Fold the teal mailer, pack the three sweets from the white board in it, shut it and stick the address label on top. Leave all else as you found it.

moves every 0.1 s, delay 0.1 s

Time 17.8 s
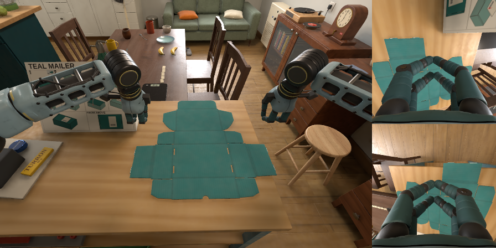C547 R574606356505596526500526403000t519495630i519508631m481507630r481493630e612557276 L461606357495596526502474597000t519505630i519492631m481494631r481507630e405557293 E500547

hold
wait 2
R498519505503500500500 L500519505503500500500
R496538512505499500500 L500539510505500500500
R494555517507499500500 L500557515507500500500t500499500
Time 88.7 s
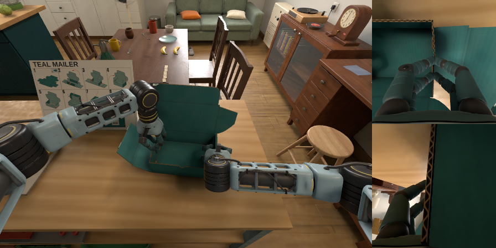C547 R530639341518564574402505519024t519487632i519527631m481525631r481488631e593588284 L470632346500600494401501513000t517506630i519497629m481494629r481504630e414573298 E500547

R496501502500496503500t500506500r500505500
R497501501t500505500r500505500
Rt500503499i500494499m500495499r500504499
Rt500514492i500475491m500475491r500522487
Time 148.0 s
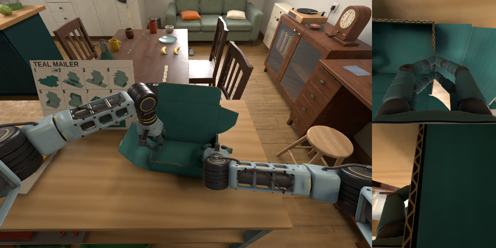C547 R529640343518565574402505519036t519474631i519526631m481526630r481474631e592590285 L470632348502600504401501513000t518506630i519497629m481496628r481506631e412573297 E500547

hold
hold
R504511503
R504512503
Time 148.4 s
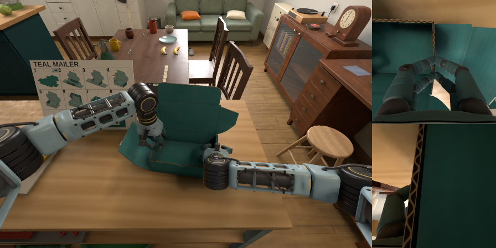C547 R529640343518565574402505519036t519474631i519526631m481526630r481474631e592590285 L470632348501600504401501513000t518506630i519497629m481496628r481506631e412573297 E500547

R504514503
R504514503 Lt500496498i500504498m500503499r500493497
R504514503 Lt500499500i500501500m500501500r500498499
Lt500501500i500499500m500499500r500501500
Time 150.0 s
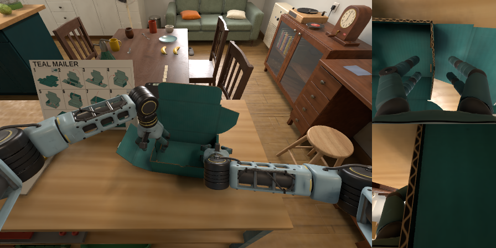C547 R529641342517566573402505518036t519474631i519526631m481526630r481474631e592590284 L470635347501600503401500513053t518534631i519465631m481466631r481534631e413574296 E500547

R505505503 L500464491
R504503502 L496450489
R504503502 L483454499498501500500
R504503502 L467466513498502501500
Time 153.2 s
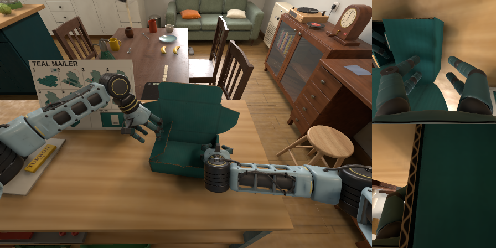C547 R529640342518563575402505519036t519474631i519526631m481526630r481474631e593590283 L469623349534594495407534514053t518535631i519466631m481466631r481534631e404573291 E500547

L526511496502500506500i500493500m500493500
L528516494505500509500m500494500
L522519493509499511500i500496500
L513522494514499513500m500499500
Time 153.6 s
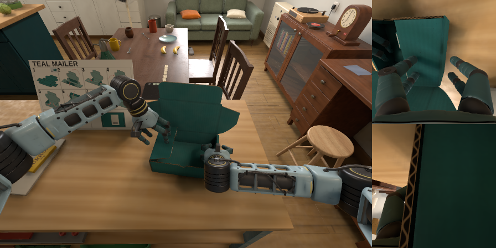C547 R529640342518564575402505519036t519474631i519526631m481526630r481474631e593590283 L475626348528596497405528515061t518538631i519461631m481460631r481538631e407573293 E500547

L507522496519498514500t500495500i500503500m500504500r500495500
L502520498522497513500e495500497
L500518499524497511500i500505500m500504500
L499514500523497508500i500505500m500505500r500498500
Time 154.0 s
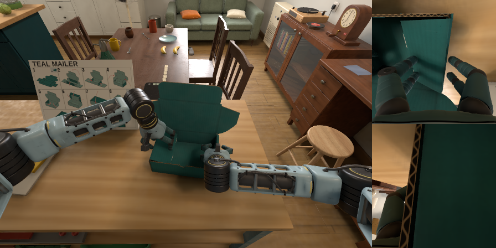C547 R529640342518564575402505519036t519474631i519526631m481526630r481474631e592590283 L476633347514598516402511517056t518534631i519462631m481462631r481534631e408575293 E500547

L498512500522498505500t500495500i500500501m500510500r500495500
L498509501520498503500i500499500m500505500
L497508501519499502500t500495500m500505500r500495500
L497506501518499500500t500497499i500506499m500505498r500496499
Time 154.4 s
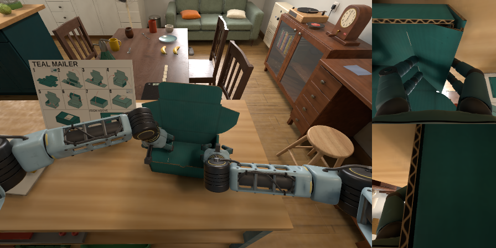C547 R529640342518564575402505519036t519474631i519526631m481526630r481474631e592590283 L475637348508591541401502515050t518529631i519462631m481469631r481530631e404576290 E500547

L497505501517499499500t500496499i500511499m500509498r500493499
L497503501517500498500t500495499i500513499m500509498r500492499
L496503501516500499500t500495499m500507499r500493499
L496501502515500499500t500495499i500511499m500506499r500494499
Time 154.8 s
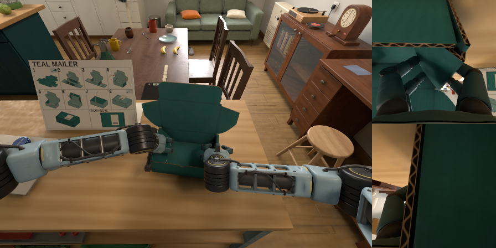C547 R529640342518564575402505519036t519474631i519526631m481526630r481474631e592590283 L474638349509582557401500515039t518524630i519468631m481478630r481523630e401578287 E500547

L496500502514499499500t500496500i500510499m500505500r500495499
L496500502513499499500t500497500i500509499m500504500r500496500
L496500502512499500500t500497500i500509499m500504500r500496500
L496499502510499500500t500496499i500509498m500504499r500496499
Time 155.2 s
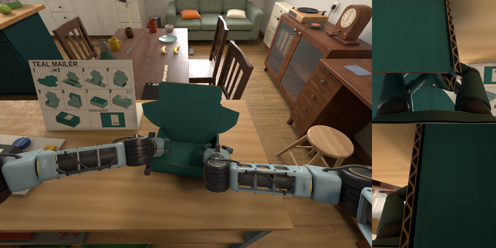C547 R529640342518564575402505519036t519474631i519526631m481526630r481474631e592590283 L473638350509573568401499514030t518519630i519473631m481483629r481518629e399581284 E500547

L497499502509499500500t500495499i500510498m500505499r500494499
L497499502508499500500t500495499i500512497m500506498r500494498
L497499502508499500500t500495499i500513497m500507498r500493498
L497499502506499500500t500495499i500515497m500508498r500493498
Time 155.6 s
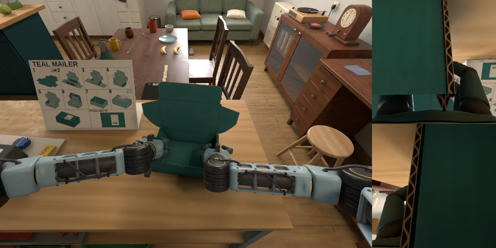C547 R529640342518564575402505519036t519474631i519526631m481526630r481474631e592590283 L472637350509567574401499513022t518514629i519476630m481486629r481513628e398582283 E500547

Lt500496499i500515496m500509497r500493497
Lt500496499i500516495m500510496r500492497
Lt500496499i500517495m500512496r500491497
Lt500495498i500518494m500513495r500490496
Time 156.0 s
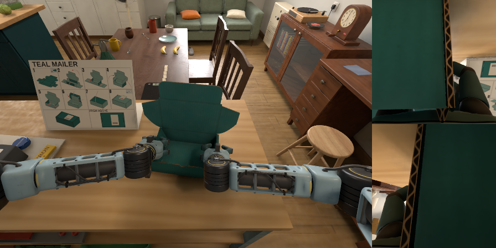C547 R529640342518564575402505519036t519474631i519526631m481526630r481474631e592590283 L472637350509564576401499513018t518512628i519477630m481487629r481511628e398583282 E500547

Lt500495498i500519494m500514494r500489495
Lt500494497i500520493m500515493r500488494
Lt500493498i500521493m500516493r500487494
Lt500493497i500522492m500517492r500486493
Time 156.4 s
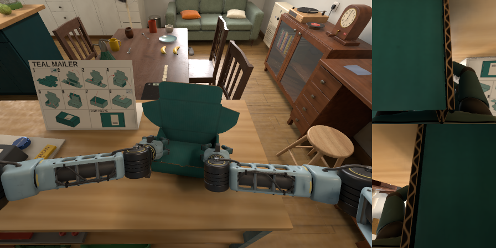C547 R529640342518564575402505519036t519474631i519526631m481526630r481474631e592590283 L472637350509564576401498513017t518511628i519478630m481487629r481511628e398583282 E500547

Lt500492497m500518491r500485493
Li500521492m500517492
L498500501500499501500t500497499i500509497m500508497r500493497
L497500501500498502500t500501500i500499500m500499500r500501500
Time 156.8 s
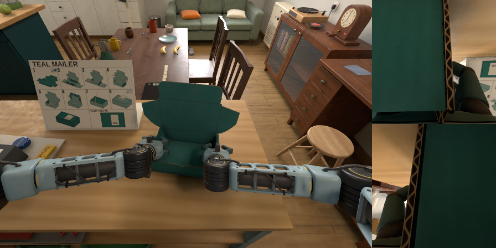C547 R529640342518564575402505519036t519474631i519526631m481526630r481474631e592590283 L472637350509564576401498513016t518511628i519479630m481487629r481510628e398583282 E500547

L496500502500496503500t500503500i500497500m500497500r500503500
L495500502501495504500t500505500i500496500m500496500r500505500
L495500502501495504500t500509501i500496500m500493500r500510501
L494501502501494505500t500509502i500497500m500492501r500510502
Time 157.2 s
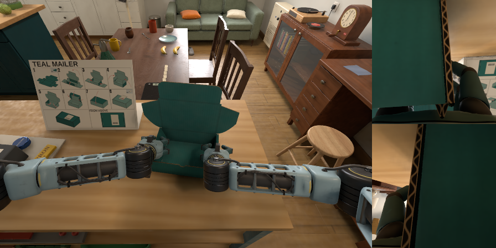C547 R529640342518564575402505519036t519474631i519526631m481526630r481474631e592590283 L471637351504564577401495509029t518516629i519471631m481481630r481515628e399583283 E500547

L495502502500495505500t500508502i500498500m500492501r500509502
L495504501500495504500i500500501m500493502
L496507501500496503500
L497510501m500499501r500502501
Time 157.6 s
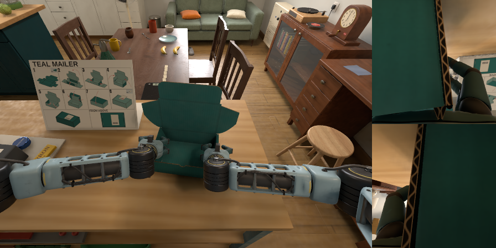C547 R529640342518564575402505519036t519474631i519526631m481526630r481474631e592590283 L470637351498563577400492504043t518524630i519464631m481472631r481524630e401584284 E500547

L498512501t500501501i500506501m500502500
L498514501i500507500m500504500e503502501
L498515500i500508499m500504499
L498517500i500509499m500504499
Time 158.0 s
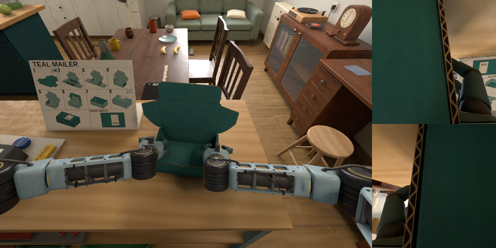C547 R529640343518564575402505520036t519474631i519526631m481526630r481474631e592590284 L470639352497564577400491503043t518525631i519465632m481472632r481525631e402585285 E500547

L498519501m500504499
L499519501i500507499m500504499
L499518502
hold
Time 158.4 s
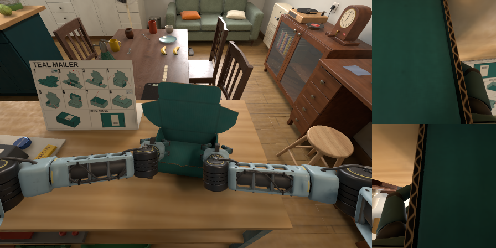C547 R529640343519564575402505520036t519474631i519526631m481526630r481474631e591590284 L470641351496567574401490503037t518525631i519472631m481476631r481525631e403585286 E500547

L496513503i500499500m500499500
L495511503i500497501
Li500496501
hold
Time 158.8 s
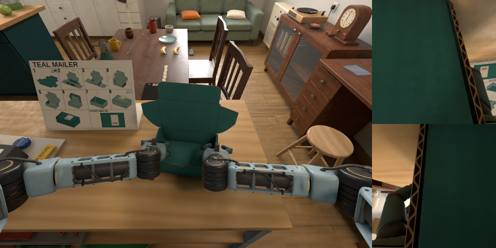C547 R529640343519564575402505520036t519474631i519526631m481526630r481474631e591590284 L470643351494567574401489501036t518525631i519473631m481476631r481525631e404586286 E500547

Li500496501
L495510503
L495512503i500495501
L495514503
L495515503i500494501
L494516503i500493501
hold
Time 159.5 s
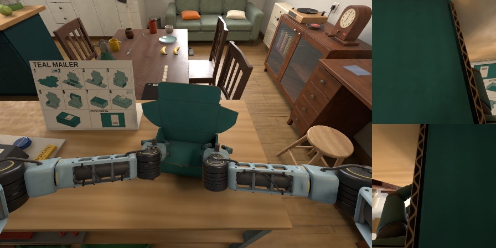C547 R529640343519563575402505520036t519474631i519526631m481526630r481474631e591590284 L471643351494567574401490502036t518525631i519473631m481476631r481525631e404586287 E500547

Li500491501
hold
Li500490501
hold
Li500489501
L496512503503503500500
L498507503501503500500t500497500i500494502m500501501r500497500
L499502503498504500500t500494500i500502501m500504501r500495500
L500498503496504500500i500500501r500495500
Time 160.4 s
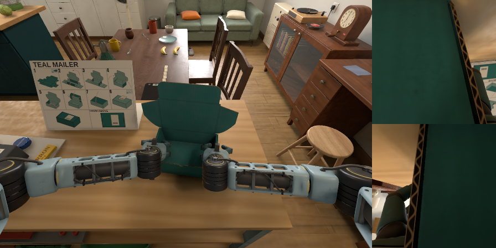C547 R529640343519564575402505520036t519474631i519526631m481526630r481474631e591590284 L471643351494567574401489501035t518524631i519473630m481476631r481524631e405586287 E500547

L500495503493504500500t500494500i500498501m500505500r500495500
L500492503491505499500t500494500i500498500m500501500r500495500
L500492501493505498500t500494500r500495500
L501494499496505496500t500494500r500495500
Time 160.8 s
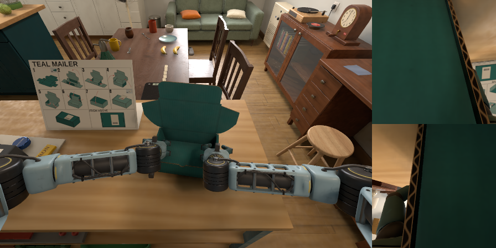C547 R529640342518564575402505519036t519474631i519526631m481526630r481474631e592590283 L471641351496573569401489505028t518516631i519472631m481477632r481518631e404583286 E500547

L502497499499505496500t500494500m500501499r500495500
L501498499501504495500t500494500r500495500
L501499499501504496500t500494499r500495500
L501499499502503496500t500496500r500495500
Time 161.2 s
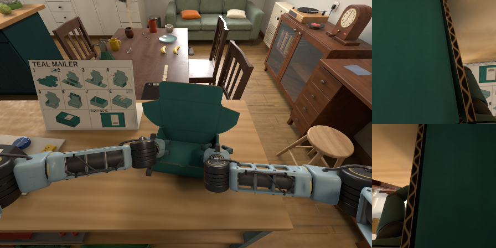C547 R529640342518563575402505519036t519474631i519526631m481526630r481474631e592590283 L472640351502574568401494510023t518509632i519470631m481477631r481512631e401583285 E500547

Lt500499499r500495500
L502500499r500495500
L502500499501501499500t500496498i500503499m500503499r500497498
Lt500482492i500524493m500523491r500478488
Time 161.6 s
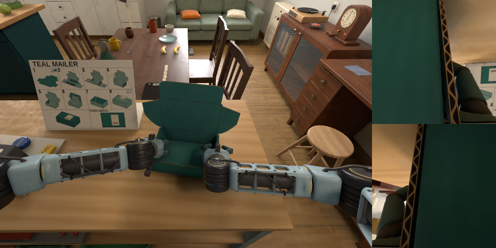C547 R529640342518563575402505519036t519474631i519526631m481526630r481474631e592590283 L472640351506573569401496512023t518509632i519470631m481477631r481509632e401582284 E500547

L501500499501500500500t500472483i500541481m500539478r500464472
L502500499501500500500t500468477i500545473m500544470r500459463
Lt501472479i500534479m500539473r500464467
Li500533479
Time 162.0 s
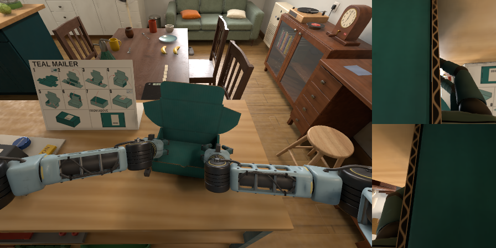C547 R530640342517563575402505518036t519474631i519526631m481526630r481474631e593590282 L472640351506572569401496512002t518503629i519485628m481484629r481503629e400583284 E500547

hold
Lt500473480
hold
L504500498501500499500
L505501497502501499500
L506502497
L506502497502501499500
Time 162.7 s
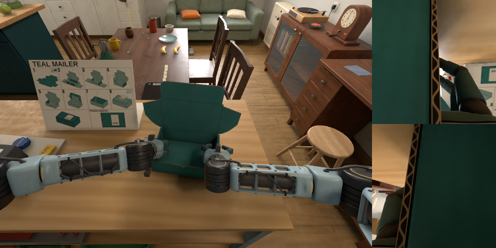C547 R530640342517563575402505518036t519474631i519526631m481526630r481474631e593590282 L472640350507571570401497513002t518503629i519484628m481485629r481503629e400583283 E500547

L504503498
L502504499
L501505499t500474481i500534478
L501506499
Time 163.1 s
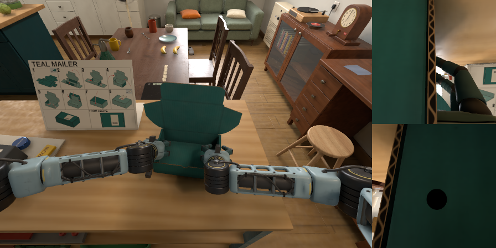C547 R530641342518562576402505519036t519474631i519526631m481526630r481474631e592590282 L473641350507571570401497513002t518503629i519484628m481485629r481503629e400583283 E500547

L501507499
L501508499
L500509499
L500510499t500476484i500531481m500536477r500467472
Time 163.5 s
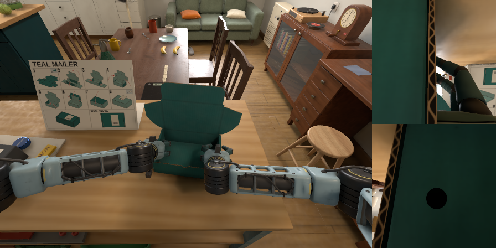C547 R530641343518562577402505519036t519474631i519526631m481526630r481474631e592590283 L473642351508571570401498514002t518503629i519484628m481485629r481503629e400584284 E500547

Lt500489494i500516493m500518492r500483490
L500510499t500501500i500499500m500499500r500501500
L500511499t500503500i500498500m500497500r500503500
R501502500501500500500 L500511499502500500500t500504500i500496500m500496500r500504500
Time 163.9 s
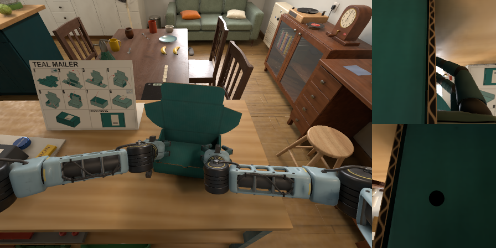C547 R530641343518562577402505519036t519474631i519526631m481526630r481474631e592590283 L473642351508571569401498514005t518504629i519483628m481483629r481504629e400584284 E500547

Lt501517501i500488502m500489501r500516501
L500509500t501520501i500484502m500488501r500520501
L500509500t501514501i500489502m500492501r500515501
L500510500t500505501i500498502m500500501r500507501
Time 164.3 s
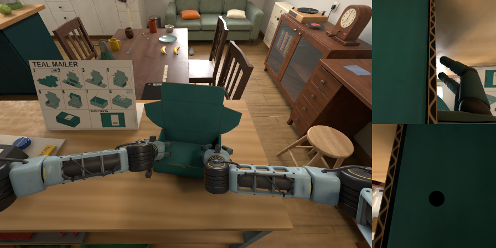C547 R530641343518562576402505519036t519474631i519526631m481526630r481474631e592590283 L473642350509573568401498514037t519523631i519469630m481472630r481522630e400584284 E500547

L499510500506499500500i500505501m500505501
L499510500i500508501
hold
hold
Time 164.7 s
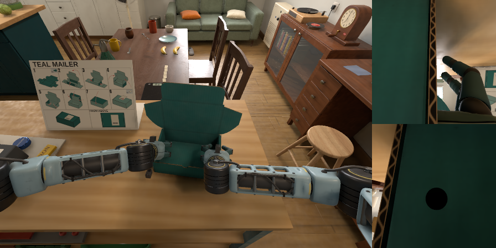C547 R530641343518562576402505519036t519474631i519526631m481526630r481474631e592590283 L473643350509573567401499514032t519523631i519475631m481476631r481523631e400584284 E500547

hold
R501499500 Lt500497500i500502500m500502500r500498500
R501496499501501501500 L499509500t500494500i500505500m500505500r500495500
R502494498 Li500505500
R504493498 L499508500506499501500t500494500i500505500m500505500r500495500
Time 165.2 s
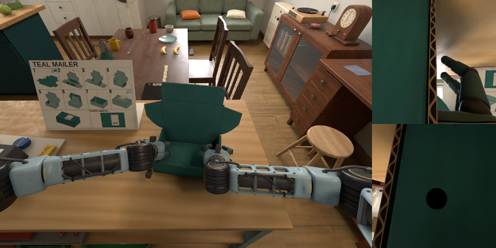C547 R530640342518562576402505519036t519474631i519526631m481526630r481474631e592590283 L473642350509573567401499514022t519519631i519480631m481480631r481520631e400584284 E500547

R506494497501501501500 Lt500494500i500505500m500505500r500495500
R507496498 L500508500t500494500i500505500m500505500r500495500
R506499499 L500507499t500494500i500500499m500501500r500495500
R504503499 L500507499505499500500t500494500i500499500m500499500r500495500
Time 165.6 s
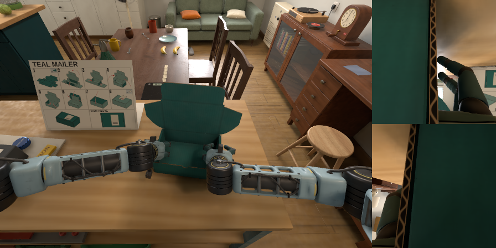C547 R531639342518562577402504520036t519474631i519526631m481526630r481474631e594590282 L473642350508573567401498514013t519512631i519483632m481483631r481515631e400584284 E500547

R502505499 L500506499t500494500r500495500
R501506499 L501504499t500494500r500495500
R500506500 L501501499r500495500
R500507500 L502498499t500499500r500495500e502501501
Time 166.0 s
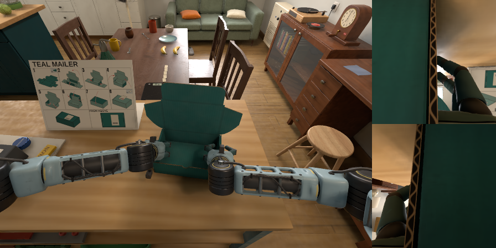C547 R532640341518562576402503520036t519474631i519526631m481526630r481474631e595590281 L473642350508573568401498514008t519506632i519481632m481482632r481509631e401584284 E500547

L503496499r500495500
L503494499504499501500t500486493i500520492m500520492r500484491
L504495498t500474484i500536479m500536479r500469477
L504496498t500467475i500544466m500544466r500460462
